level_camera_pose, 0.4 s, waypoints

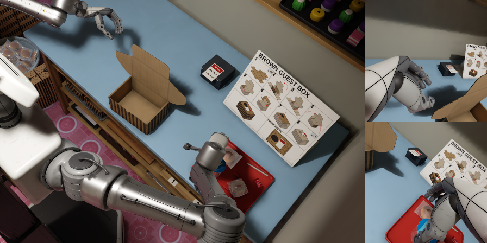R 212 1270 617, -3 100 4, 48 -3 88, 87, tips 10 -1 134, 25 103 136, 6 102 136, -11 103 132. L -184 1149 1080, 52 71 -48, -67 -1 -74, 27, tips 15 -29 134, 25 -72 135, 6 -73 135, -11 -73 131. Base. Camera 2213, 7 86 50, 100 -8 0
R553817404497600504548497588087t500500500i500500500m500500500r500500500 L454787520552571452433499426027t500500500i500500500m500500500r500500500 B500500500

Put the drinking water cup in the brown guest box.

R561817397500600500568500573087r500499500 L454787520552571452433499426028i500499500m500501500
